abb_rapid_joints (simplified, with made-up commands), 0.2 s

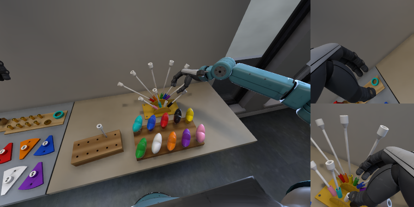R joints 66 61 -67 99 80 -40 38, 548 -226 237, 0 53 -85, 99 10 6, 36, tips 15 22 124, 24 73 126, 7 72 125. L joints 86 68 -51 108 74 -91 34, 488 360 421, 0 -1 -100, -100 0 0, 36, tips 15 -22 125, 24 -72 125, 6 -73 125. Torso joints 371. Base. Head -13 48. Camera 124 -18 626, 65 -15 -74, -23 -97 0
T_ROB_R: MoveAbsJ [65.6,60.6,-67.0,98.7,80.3,-39.7,37.8], v10, fine, tool0;
T_ROB_R: g_MoveTo 36.0;
T_ROB_R: Set_thumb [14.5,21.5,124.2];
T_ROB_R: Set_index [24.3,72.7,125.7];
T_ROB_R: Set_middle [6.7,72.3,125.0];
T_ROB_L: MoveAbsJ [86.3,67.7,-50.9,107.8,74.1,-90.8,34.4], v10, fine, tool0;
T_ROB_L: g_MoveTo 35.6;
T_ROB_L: Set_thumb [14.6,-21.7,124.8];
T_ROB_L: Set_index [23.5,-72.1,125.4];
T_ROB_L: Set_middle [6.5,-72.5,125.3];
Set_torso [371.4];
Set_base [0.0,0.0,0.0];
Set_head [-13.0,47.9];

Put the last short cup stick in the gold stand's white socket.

T_ROB_R: MoveAbsJ [68.0,55.9,-68.2,104.8,68.8,-45.2,48.3], v300, fine, tool0;
T_ROB_R: g_MoveTo 36.3;
T_ROB_R: Set_thumb [14.8,21.4,124.2];
T_ROB_R: Set_index [24.3,72.7,125.6];
T_ROB_R: Set_middle [6.7,72.4,125.0];
T_ROB_L: g_MoveTo 35.4;
T_ROB_L: Set_thumb [14.7,-21.7,124.8];
T_ROB_L: Set_middle [6.5,-72.6,125.2];
